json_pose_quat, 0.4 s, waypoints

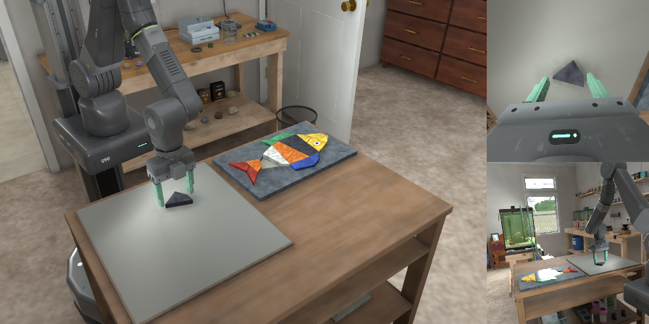R 515 -27 39, 0 0 -100, 5 100 0, 75. Base. Camera 1300 -426 719, -65 52 -56, 64 77 -3
{"arm": {"position": [0.515, -0.027, 0.039], "rotation": [0.001, -0.026, -1.000, 0.002], "gripper": 0.075}, "base": [0.000, 0.000, 0.000]}

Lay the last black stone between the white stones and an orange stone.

{"arm": {"position": [0.514, -0.027, 0.032], "rotation": [0.000, -0.027, -1.000, 0.001]}}
